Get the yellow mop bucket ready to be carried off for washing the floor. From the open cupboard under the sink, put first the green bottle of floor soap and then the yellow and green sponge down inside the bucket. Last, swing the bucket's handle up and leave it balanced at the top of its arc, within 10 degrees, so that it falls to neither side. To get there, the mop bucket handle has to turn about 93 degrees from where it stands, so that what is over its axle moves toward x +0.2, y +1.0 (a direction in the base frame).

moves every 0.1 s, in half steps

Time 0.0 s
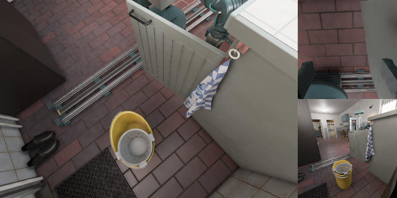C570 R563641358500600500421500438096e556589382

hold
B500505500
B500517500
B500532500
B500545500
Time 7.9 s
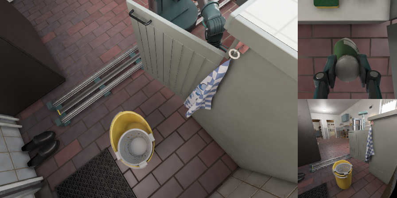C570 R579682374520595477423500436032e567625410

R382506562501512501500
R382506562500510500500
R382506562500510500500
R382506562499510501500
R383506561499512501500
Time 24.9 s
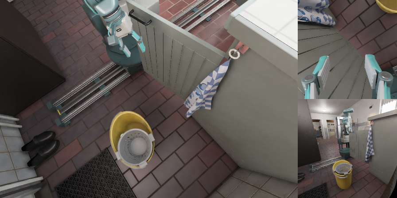C570 R482607345530593479404529495055e461567378

R607438561508518503500
R614444557508518503506
R618452553508518506500
R619460551508520506503
R624466547507520507500
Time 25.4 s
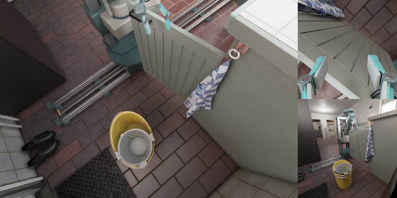C570 R506595358523595481404525511063e484556387

R627474547507520507503
R631488543507520507500
R630502541508520506504
R625526531507520504500
R618550524506520503500
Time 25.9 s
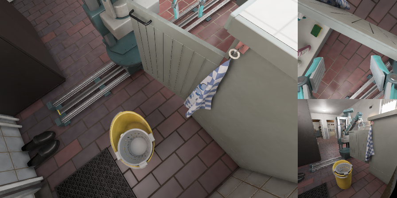C570 R534593368514597483406519527071e511552392

R610576513504518501503
R600592506504516499505
R591602498504514499500
R585608496503514497503
R579612493503514497500
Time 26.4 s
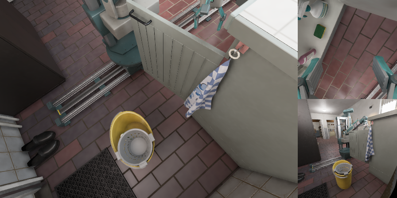C570 R556613369511598484410516539079e531567392

R577614490503514497503
R575616488503512497500
R575616488503512497500
R574616490503512497500
R574616490503512497505
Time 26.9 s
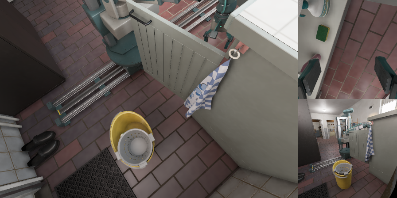C570 R572638367510598485414516549082e546588389

R574616487503512497500
R572614485503512497503
R572614485504512499500
R574612484504514499503
R575612483504514499500
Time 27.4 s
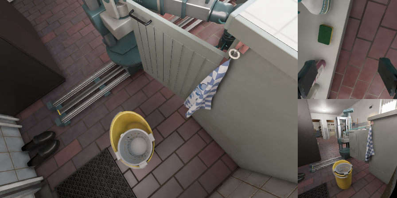C570 R589664364510599487420516558093e562609385

R577610481506514500500
R578608480506512503500
R578608477506512503500
R580608476506512503500
R578608474508514503500
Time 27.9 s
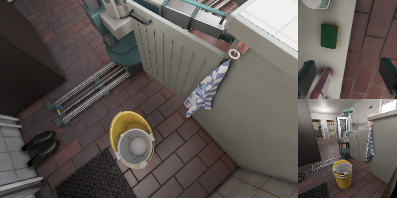C570 R606689360507599490426512566093e581630378

R578608474508514503500
R575608474508514503500
R572610474507514504500
R567612474508514506500
R558612474507512504500
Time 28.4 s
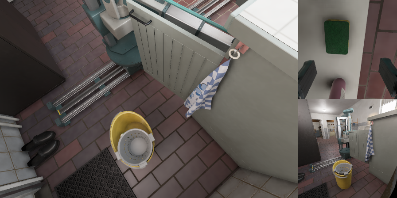C570 R621710354503600495432506573093e600651368

R547608477507512504500
R533590482506510503500
R519566488
R507536493503504500500
R503514497
